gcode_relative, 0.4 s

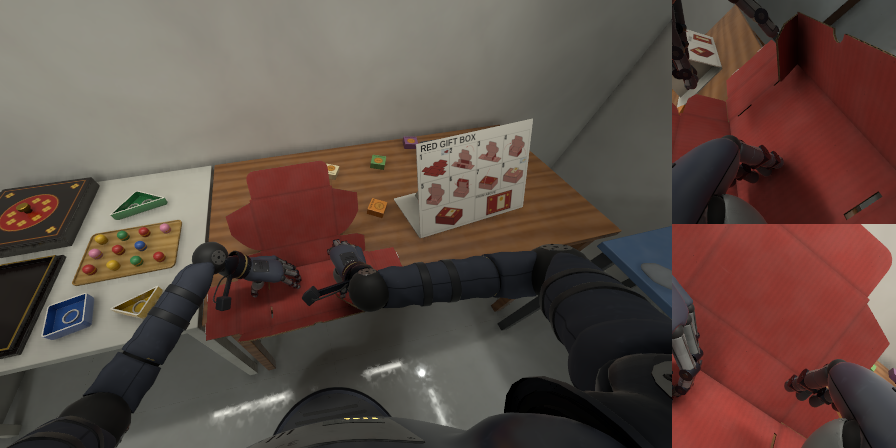R 442 -61 882, 18 5 -98, 98 10 18, 96, tips 16 -13 123, 21 106 124, 4 107 125, -13 107 122, -28 104 102. L 459 107 795, 2 -3 -100, -9 100 -3, 96, tips 15 13 122, 21 -106 124, 4 -107 125, -13 -107 122, -28 -104 102. Base. Head -9 52. Camera 121 -10 1487, 62 -9 -78, -15 -99 0

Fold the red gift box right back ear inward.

T1 G91 G1 X18.4 Y-64.2 Z10.6 A10.9 B10.8 C3.7 S96.0
T1 M100 (thumb) -1.1 0.7 0.2
T2 G91 G1 X0.0 Y0.0 Z0.0 A0.0 B0.0 C0.0 S89.5
